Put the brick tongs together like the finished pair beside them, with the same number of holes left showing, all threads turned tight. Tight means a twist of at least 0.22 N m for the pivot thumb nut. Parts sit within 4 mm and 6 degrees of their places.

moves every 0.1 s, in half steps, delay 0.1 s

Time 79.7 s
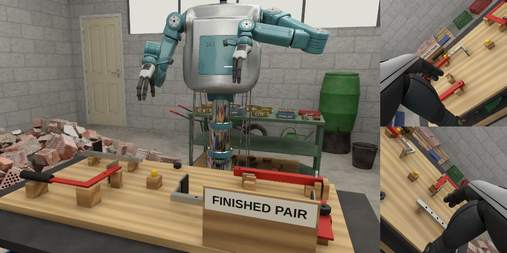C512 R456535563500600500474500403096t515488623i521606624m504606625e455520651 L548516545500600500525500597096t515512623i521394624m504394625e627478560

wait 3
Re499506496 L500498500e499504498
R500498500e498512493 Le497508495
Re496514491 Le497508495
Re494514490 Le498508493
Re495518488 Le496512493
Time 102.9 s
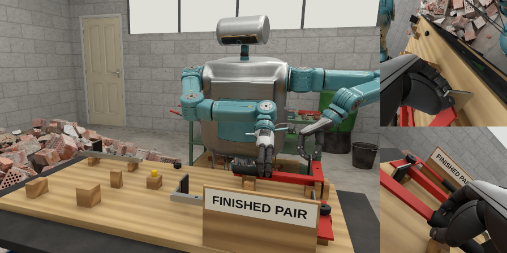C512 R560582462494596472467471410023t515528624i521565625m504566624e504542531 L605579492493596472594497467005t515462624i521443625m504443625e688518533

R500508500 L500510500
R500508500 L500510500
R500508500 L500510500
R500508502 L500508502
R500508502 L500508502
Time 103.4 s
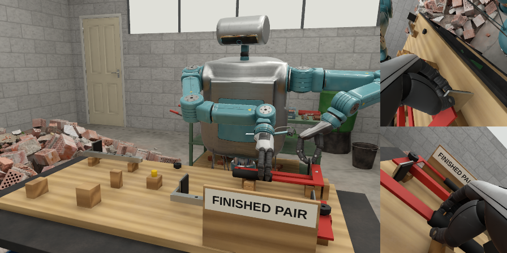C512 R559585462495596471468471410023t515528624i521565625m504566624e504543531 L605582492494596471595496468005t515462624i521443625m504443625e688519532

R500508500 L500510502
R500508500 L500510500
R500508500 L502510500
R500506502 L502506500
R500502502
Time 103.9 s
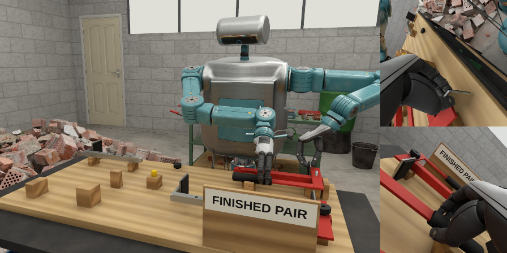C512 R560588462495596471468471410023t515528624i521565625m504566624e504545532 L605585492494596471595496468005t515462624i521443625m504443625e688519532

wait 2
R500500500t500505499i500496499m500499500 L500500500t500494498i500504499m500502499
Rt500499500i500500501m500500501 Lt500501500i500501500m500501500
Ri500501500m500501500 Li500499500m500499500
Rt500499500i500502500m500502500 Lt500501500i500498500m500498500
Rt500498500i500502499m500503499 Lt500501500i500497500m500497500
Rt500497500i500503500m500503500 Lt500502500i500497500m500497500
Rm500501500
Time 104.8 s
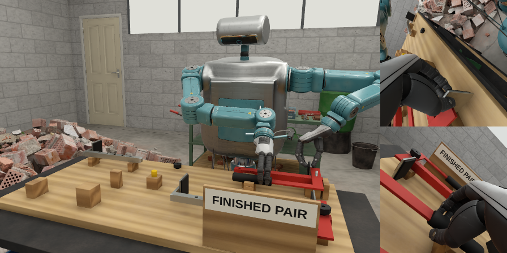C512 R559588462495595471468471410028t515525624i522568625m504569624e504545532 L605585492494596471595496468010t515465624i521441625m504440625e687519532

Ri500503500m500501500 Lt500503500m500498500
Rt500498501m500501501 Li500499500
Rm500502501 Li500499500
R500490500t500496500i500504500m500504501 L500492500t501506500i500495500m500495500
R500472500 L500478500i500494500m500495500
R493448504 L496460501
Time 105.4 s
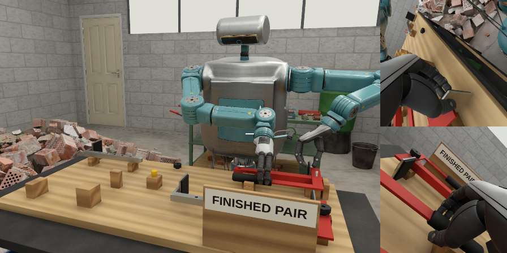C512 R559587462495596471468471410035t515522625i522572625m504572625e504545532 L605585492494596471595496468017t515469624i521438625m504437625e688519532

R479430509502500500500e472464489 L489446501502498500500
R456436520t500504500i499497500m500498500e446464492 L469446500501494502500t500505500i500496500m500496500
R428462533504500499500t501508499i499495499m500497499e415466501 L443460498503486503500t500510500i500491500m500490500
R408488545507500498500t500503500i500498500m500499500e398478513 L420476496506480501500t500510500i500490500m500490500
R401498547506502500500t500499500e397492525 L412490496506480501500i500493500
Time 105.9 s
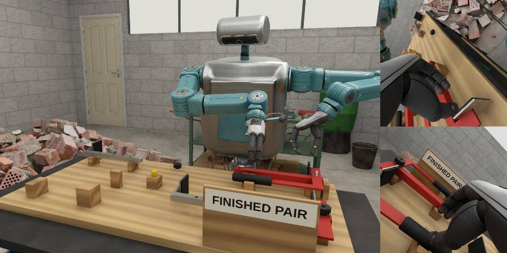C512 R551573466495596472468472410035t515522624i521572625m504572625e493537530 L598573492495596472596497473032t515477624i521430625m504430625e686519528

R401500547506502500500e400500534 L410498496505478503500
R403500547508500500500e403500541 L410500498505478503500
R401502549508500500500e405498550 L409500499505478503500
R401502547506500500500e409496557 L411502502505478503500
R403500547506500500500e413494564 L412502504505476503500
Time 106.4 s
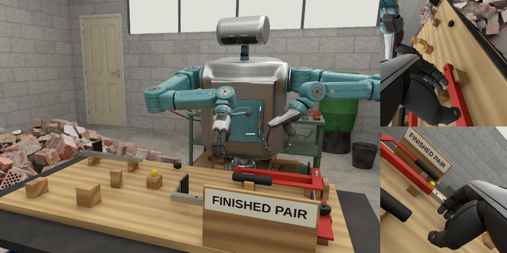C512 R524573479496597478467477408036t515522624i521572625m504573625e466536540 L574572491498597477600500492046t515483624i521423625m504423625e670521507

R403500547507500498500e421500573 L413502509505476503500
R403502547507502498500 L412502515505476503500
R403502547506502500500 L413504519505476503500
R403500547506500500500 L415504524505476503500e398514463
R404500546506500500500 L416504528505474503500e396512471
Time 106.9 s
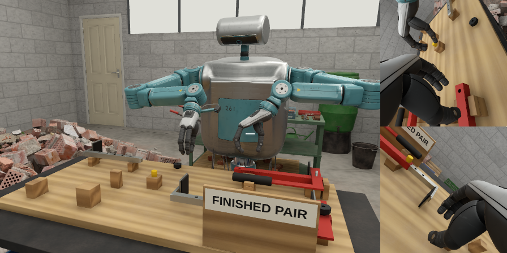C512 R498573492497598483467483407036t515522624i521572625m504573625e444535561 L551573494501598482599502514046t515483624i521423625m504422625e646526492

R403500547506500500500 L417504532505474503500e394516479
R403500547506500500500 L420506537507476504500e396520488
R403500547506500500500 L423508542507476504500e398520496
R404500546506500500500 L425508545505474503500e395518506
R404498546507500498500 L426506547505474503500e395516514
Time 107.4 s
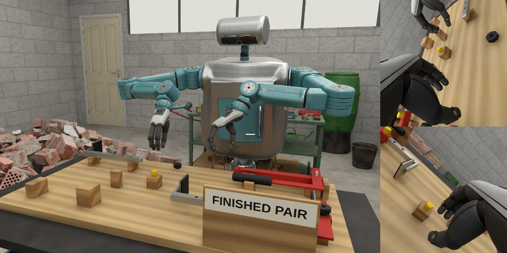C512 R472573505497599488467488406036t515522624i521572625m504573625e431528589 L529574504502599488593503537046t515483624i521423625m504422625e617530487

R403500547 L426508547505476503500e398516521
R403500547504500499500 L426508547506476501500
R403500547506502500500 L426508547505476503500
R403500547506502500500 L426506547505476503500
R403500547506500500500 L426508545505476503500
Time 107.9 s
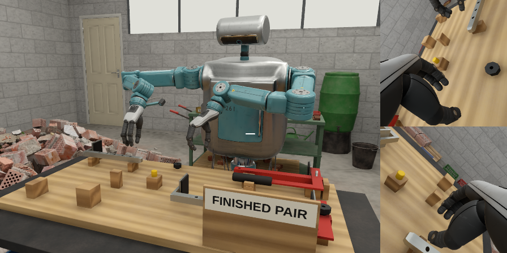C512 R446573518499600493466493406036t515522624i521572625m504573625e430521614 L508576517502600494582502557046t515483624i521423625m504422625e590534494

R403500547506500500500 L429514544505476503500e419508551
R403500547506500500500 L433528543505478503500e428512554
R413508542506500500500 L448542532503484503500e449520547
R427524535 L470550519501490502500e476524531
R450536524502500500500 L486548507501496502500e493526519
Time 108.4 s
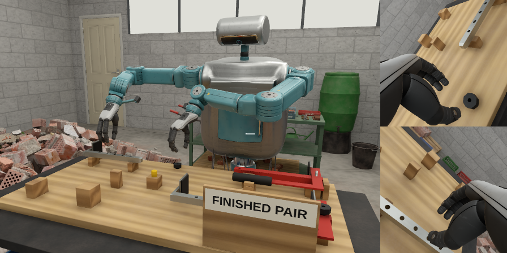C512 R420574531500600499466499406036t515522624i521572625m504573625e433516627 L491582528501600499568500573046t515483624i521423625m504422625e570538507

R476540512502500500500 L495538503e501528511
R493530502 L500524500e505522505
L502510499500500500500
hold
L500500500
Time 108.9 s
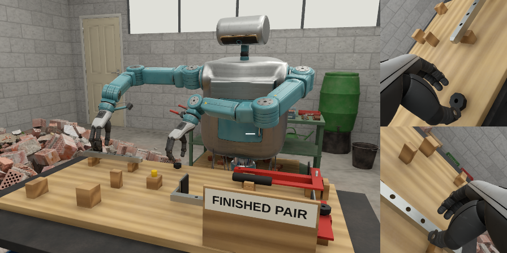C512 R413581535500600500466500406036t515522624i521572625m504573625e433517627 L489591529500600499567501574046t515483624i521423625m504422625e569544510

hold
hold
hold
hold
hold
